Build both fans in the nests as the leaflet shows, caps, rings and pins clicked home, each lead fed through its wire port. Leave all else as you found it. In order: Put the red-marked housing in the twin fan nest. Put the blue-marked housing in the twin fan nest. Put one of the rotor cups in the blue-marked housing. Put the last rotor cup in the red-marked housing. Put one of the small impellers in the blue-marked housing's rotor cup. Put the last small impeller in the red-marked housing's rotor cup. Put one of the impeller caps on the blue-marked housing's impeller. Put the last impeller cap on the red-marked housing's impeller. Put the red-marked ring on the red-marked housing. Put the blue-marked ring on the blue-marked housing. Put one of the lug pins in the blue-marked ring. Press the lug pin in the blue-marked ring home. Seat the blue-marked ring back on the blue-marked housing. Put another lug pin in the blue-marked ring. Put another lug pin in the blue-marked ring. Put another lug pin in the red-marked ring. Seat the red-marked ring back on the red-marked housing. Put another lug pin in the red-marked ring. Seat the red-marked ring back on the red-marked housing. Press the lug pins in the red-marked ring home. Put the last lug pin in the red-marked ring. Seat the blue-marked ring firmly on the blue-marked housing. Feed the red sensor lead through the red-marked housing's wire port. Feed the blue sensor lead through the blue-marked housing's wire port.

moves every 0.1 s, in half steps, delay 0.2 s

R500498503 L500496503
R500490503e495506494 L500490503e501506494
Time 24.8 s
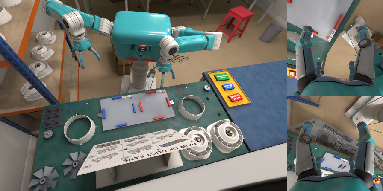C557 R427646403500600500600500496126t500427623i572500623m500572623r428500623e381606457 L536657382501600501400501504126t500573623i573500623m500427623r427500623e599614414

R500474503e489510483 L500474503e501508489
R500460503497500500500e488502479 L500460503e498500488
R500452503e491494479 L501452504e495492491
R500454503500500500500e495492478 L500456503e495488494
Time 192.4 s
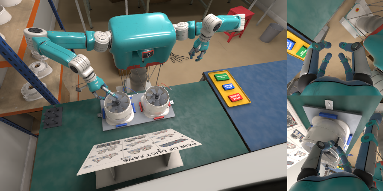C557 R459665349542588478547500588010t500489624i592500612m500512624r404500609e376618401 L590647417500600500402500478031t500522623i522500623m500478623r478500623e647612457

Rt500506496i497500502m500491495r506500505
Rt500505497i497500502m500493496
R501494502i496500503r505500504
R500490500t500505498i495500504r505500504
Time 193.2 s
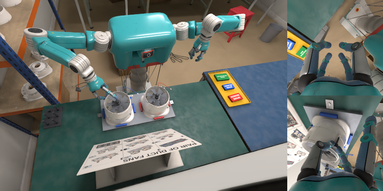C557 R459664349542588478547500588008t500489623i585500617m500511623r412500616e376618401 L590647417500600500402500478031t500522623i522500623m500478623r478500623e647612457

Rt500505497i495500503m500492496r499500499
Rm500493496r498500499
Ri498500501r500500499
Rr501500501
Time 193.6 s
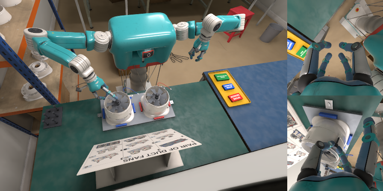C557 R459665349542588478547500589008t500490623i582500618m500511623r414500617e376619401 L590647417500600500402500478031t500522623i522500623m500478623r478500623e647612457

Rt500504499i501500500m500495498r501500500
Rt500501499i501500500m500498499
R498494501t500499500m500501500r501500500
R498492501t500498500i499500500m500502500r498500499
R497486503t500497500m500503500r498500499
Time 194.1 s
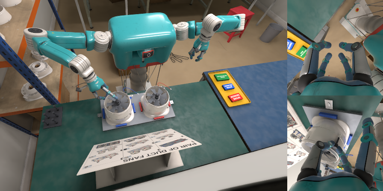C557 R459665349542588478547500588008t500489623i582500619m500511623r415500617e376619401 L590647417500600500402500478031t500522623i522500623m500478623r478500623e647612457

R492470506t500496500m500504500
R488452507t500494500i508500495m500506500r496500497
R491440505i510500494r492500494
R497434503i510500493m500503500r493500495
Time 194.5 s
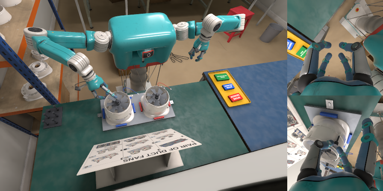C557 R458661350542588478546500589015t500486623i581500619m500514623r416500618e376618402 L590647417500600500402500478031t500522623i522500623m500478623r478500623e647612457

R500438500i508500494r493500495
R500448500i506500495r497500497
R500468500r497500497
Rr497500497
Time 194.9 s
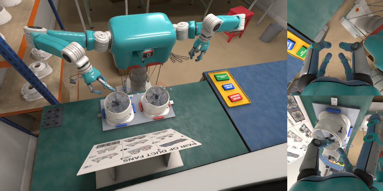C557 R457648350542588478547500589024t500482623i591500612m500518623r410500614e376616402 L590647417500600500402500478031t500522623i522500623m500478623r478500623e647612457

Ri502500499r496500497
hold
Rt500499500m500501500r493500493
R500498503t500486504i501500499m500514504r493500494
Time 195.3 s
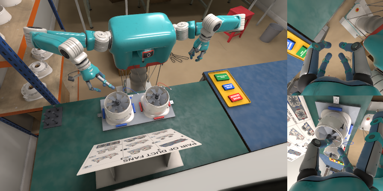C557 R457644350542588478547500589024t500482623i596500609m500519623r410500614e377616401 L590647417500600500402500478031t500522623i522500623m500478623r478500623e647612457

Rt500456503i505500495m500544503r492500492
Rt500432489i508500491m500567491r490500490
Rt500434476i509500490m500571473r491500490
Rt500455473m500550471
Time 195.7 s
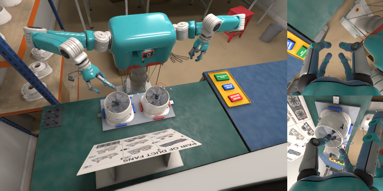C557 R457645350542588478546500589038t500474626i596500609m500525626r405500610e377616401 L590647417500600500402500478031t500522623i522500623m500478623r478500623e647612457

Rt500477481
hold
Rm500504495
R500498500500498500500t500501502i498500502m500497504r502500502
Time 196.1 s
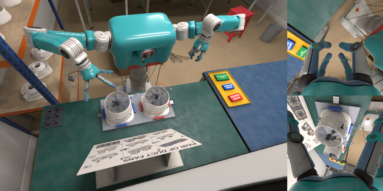C557 R457645350542588478546500589126t500398603i603500602m500601604r397500602e377616401 L590647417500600500402500478031t500522623i522500623m500478623r478500623e647612457

R509500495499492506500t500512509i490500509m500488510r510500509
R518504490499486514500t500512509i490500508r510500508
R525508487498478520500t500511508i494500504m500488508r506500504
R529508484498474523500t500508506i499500499m500495503r500500499
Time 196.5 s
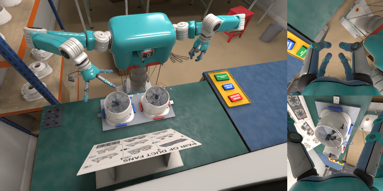C557 R458645350541589479544501590126t500400604i599500606m500600605r401500606e378616399 L590647417500600500402500478031t500522623i522500623m500478623r478500623e647612457

R530508483499472521500t500507506i502500497m500495504r498500497
R531510485499472521500t500501500i513500488m500498502r487500488
R531510485501472523500t500503502i508500493m500492505r492500493e551498448
R531510485502472522500t500501501m500497502
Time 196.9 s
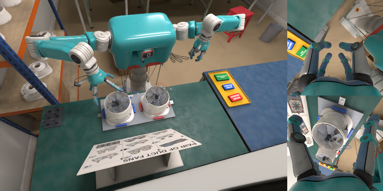C557 R464647346530594485526507596126t500412614i590500614m500589613r410500614e386617386 L590647417500600500402500478031t500522623i522500623m500478623r478500623e647612457

R530510483504472520500t500502502i495500503r505500503
R530512483504470520500i494500503r506500503
R530514486505470519500i496500502
R528514487505472519500i497500500r503500500
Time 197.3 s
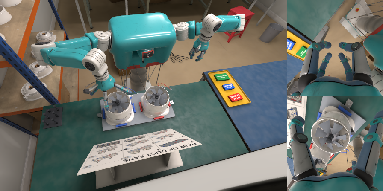C557 R470650343516598492503507600126t500414615i596500609m500585616r404500608e398618375 L590647417500600500402500478031t500522623i522500623m500478623r478500623e647613457

R521514488505476516500i502500498m500499501r497500498
R515512493504482512500t500504502i499500501m500493503r501500501
R506508498502490506500t500500499i497500502m500500499r504500503
Rt500499500m500502499r503500502
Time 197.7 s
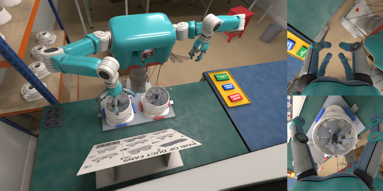C557 R476654339503600499481502598126t500415616i591500612m500585616r409500611e410619367 L590647417500600500402500478031t500522623i522500623m500478623r478500623e647613457

Rt500498499m500504498r503500501
Ri496500502r502500501
R500496503i499500500r503500501
Ri498500502r502500502
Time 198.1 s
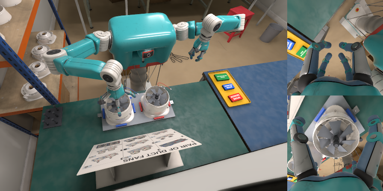C557 R477655339500600500476500597126t500415616i587500614m500585615r413500614e412619366 L590647417500600500402500478031t500522623i522500623m500478623r478500623e647613457

hold
Rr501500501
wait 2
R498510501
R498522501
R498530501
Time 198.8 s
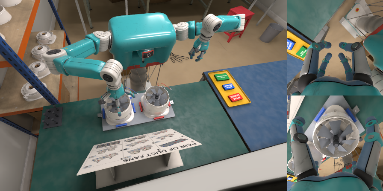C557 R477655339500600500477500597126t500415616i586500616m500585615r415500615e412619366 L590647417500600500402500478031t500522623i522500623m500478623r478500623e647613457

R498530501
R498528501
R500522503
R500512503
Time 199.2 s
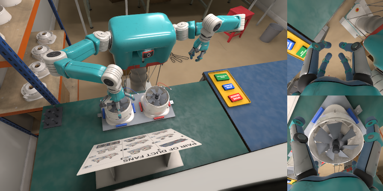C557 R477662339500600500476500597126t500415616i585500616m500585615r415500615e411622366 L590647417500600500402500478031t500522623i522500623m500478623r478500623e647613457

hold
hold
Rt500504503i494500504m500496503r504500503
Rt500505503i493500504m500495503r505500503
Rt500505503i493500504m500495503r505500503
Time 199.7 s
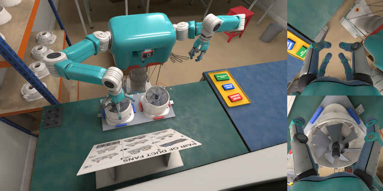C557 R477665339500600500476500597126t500415616i585500616m500585615r415500615e410623366 L590647417500600500402500478031t500522623i522500623m500478623r478500623e647613457

Rt500505503i494500504m500495503r505500503
Ri495500503r504500503
Rt500503502i495500503m500496503r504500503
Rt500503502i499500500m500502499r504500503
